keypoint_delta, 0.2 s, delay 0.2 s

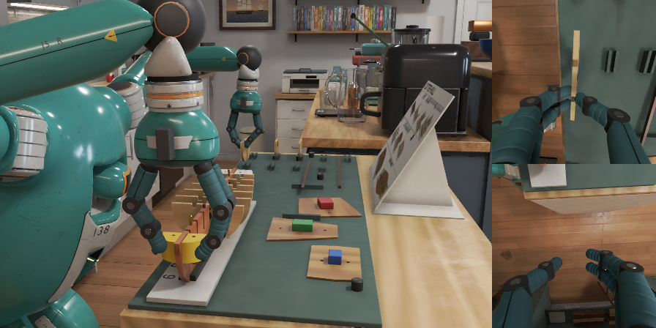R -71 218 558, 2 100 0, 99 -2 -16, 34, tips 0 -26 145, 12 25 146, -12 25 147. L -7 290 1501, -6 100 2, 98 6 -21, 1, tips 0 9 145, 12 -9 146, -12 -9 146. Base. Camera 384, 0 23 97, 100 0 0

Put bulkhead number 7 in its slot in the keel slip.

R500500500505500499496501500t500500500i500501500m500500500 L485474408497499498508500502t500484492i500511495m500511495
